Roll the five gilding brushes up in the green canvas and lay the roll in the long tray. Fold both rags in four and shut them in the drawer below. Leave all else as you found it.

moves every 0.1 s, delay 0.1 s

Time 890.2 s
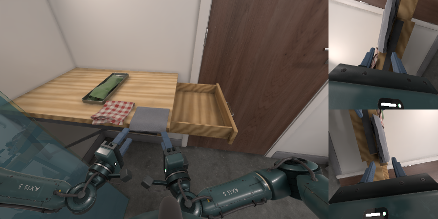C538 R502591328474500597500400500047e589584290 L468591333531500595500600500047e383560278 E502538

hold
hold
L499500500
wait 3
R499500503 L501500503
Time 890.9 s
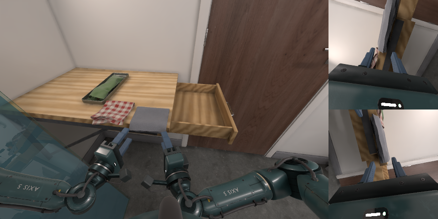C538 R502591328474500597500400500047e589584290 L468591333531500595500600500047e383560278 E502538

R499500506 L502500505
R498499509 L504499509
R498499510 L504499511
R498499512500499500500 L505499512e505496510
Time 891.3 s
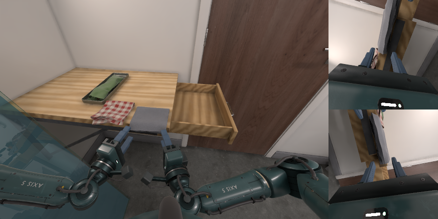C538 R501591332474500597500400500047e589583291 L469590336531499595500600500047e384560280 E502538

R498499512 L504500511
R498499512 L504499512
R497499511 L504499512
R498499509 L504500509
